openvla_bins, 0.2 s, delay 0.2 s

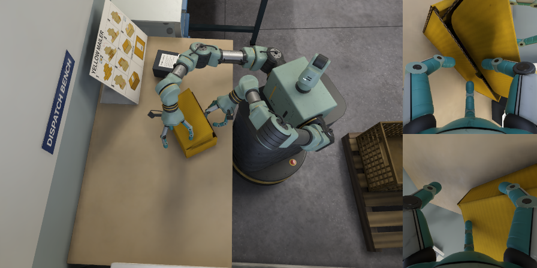R -110 10 1222, 7 75 66, 60 -56 57, 114, tips 0 -66 147, 57 33 147, -57 29 147. L 34 -73 1290, -68 52 51, -60 0 -80, 56, tips 0 32 137, 33 -19 140, -33 -19 140. Base. Camera 1278, 1 -35 -94

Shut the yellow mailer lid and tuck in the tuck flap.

128 128 129 128 127 127 209 128 128 128 128 128 128 128 130 127 128 129 129 128 128 128 107 128 129 128 128 128 128 128 128 128 128 128 128
